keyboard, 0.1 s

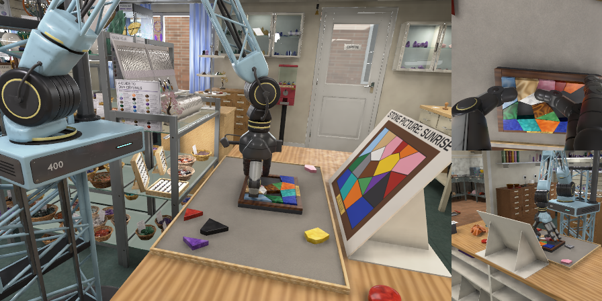R 95 344 732, 0 100 2, 15 -2 99, 30, tips 0 -29 158, 30 114 166, 0 24 160, -30 116 164. Camera 383, 1 30 95, 100 -4 0

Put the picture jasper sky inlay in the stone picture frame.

> x2 thumb 0 -1 1 middle 0 2 1
